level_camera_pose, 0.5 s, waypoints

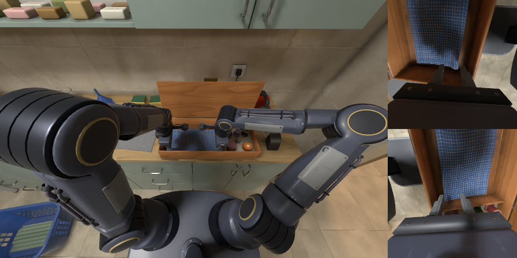R 119 566 342, -1 99 13, 1 -13 99, 40. L -123 566 343, 0 99 12, -1 12 -99, 40. Base. Head 0 53. Camera 652, 0 80 61, 100 0 0
R530642336499599513501487599040 L469642336500599512499512401040 B500500500 E500500

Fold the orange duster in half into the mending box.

R530620334500600500501500600058 L469620335500600499499499400058
